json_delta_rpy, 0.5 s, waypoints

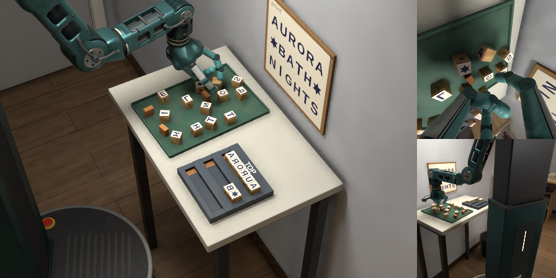R 481 171 59, 57 -24 -79, 73 -29 62, 40, tips 0 30 107, 24 14 153, -24 14 153. Base. Camera 391 -1190 1357, 4 67 -74, 100 -8 -2

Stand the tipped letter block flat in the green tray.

{"arm": {"position": {"x": -0.7, "y": 47.9, "z": -10.0}, "rotation": {"roll": -0.3, "pitch": -1.9, "yaw": 6.9}, "thumb": {"thumb_x": 0.0, "thumb_y": -0.1, "thumb_z": 0.0}, "index": {"index_x": -0.9, "index_y": 0.1, "index_z": 0.7}, "middle": {"middle_x": -0.4, "middle_y": 0.4, "middle_z": 0.2}}}
